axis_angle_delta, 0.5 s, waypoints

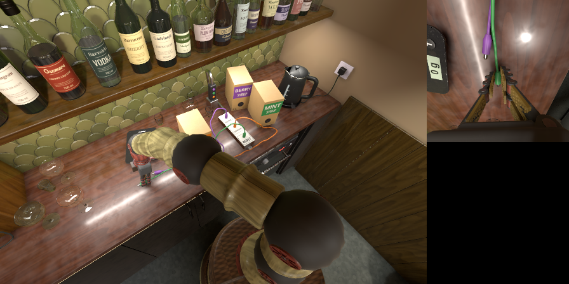R 508 377 24, -6 21 -98, -97 -23 1, 14. Base. Camera 43 174 920, 54 -17 -83, -29 -96 0

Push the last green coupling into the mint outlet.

position: -1.3 -3.3 9.2; rotation: 0.60 0.16 -0.78 14.9; gripper: 0.0
base: 0.0 0.0 0.0
